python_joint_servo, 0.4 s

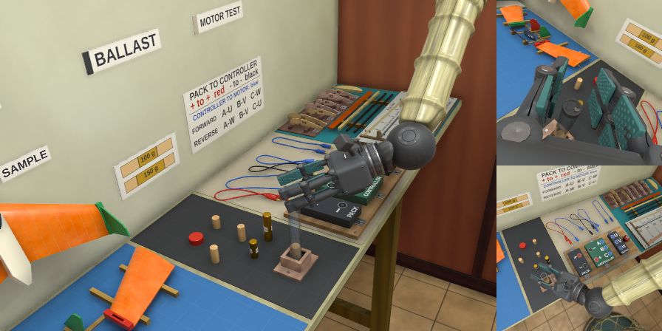R joints 129 -8 68 117 25 51 123, 535 430 1048, 60 72 -34, 77 -64 0, 38. Torso joints 553. Camera -6 927 1518, 70 -52 -49, -63 -77 -8
arm.servo_j([2.252, -0.135, 1.179, 2.043, 0.443, 0.897, 2.151])
arm.gripper.move(0.038)
torso.move(0.553)

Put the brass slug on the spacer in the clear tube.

arm.servo_j([2.319, -0.099, 1.149, 2.008, 0.607, 0.748, 2.059])
